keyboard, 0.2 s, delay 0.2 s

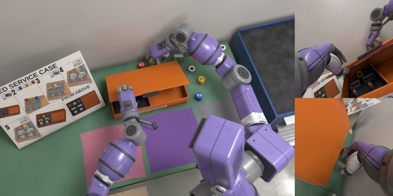R 20 1247 763, -3 99 14, -98 0 -20, 34, tips 15 22 124, 24 72 125, 6 71 125, -10 40 66. L -107 1138 534, -16 78 61, 19 63 -75, 21, tips 15 -29 124, 21 -65 126, 4 -65 125, -12 -65 121. Base. Camera 1300, -2 91 41, 100 3 0

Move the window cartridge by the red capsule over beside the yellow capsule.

R> f4 L> x2
